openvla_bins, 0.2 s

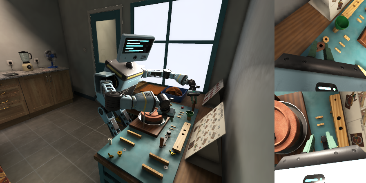R 231 207 920, 33 70 63, 84 9 -54, 38. L 564 108 1231, -3 93 -36, -100 -3 3, 22. Base. Camera 651, 1 -94 -35

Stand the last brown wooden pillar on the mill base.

128 128 128 128 128 128 87 115 106 111 128 128 128 1 128 128 128
